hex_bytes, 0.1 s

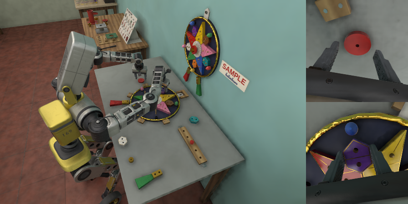R 72 853 1006, 15 96 22, 84 0 -54, 47. L -102 865 1166, 4 98 21, -99 0 16, 67. Base. Camera 900, 0 70 71, 100 0 0

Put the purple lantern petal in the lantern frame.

7F97FD81B800800800A978077FB81C80080080064F800800800
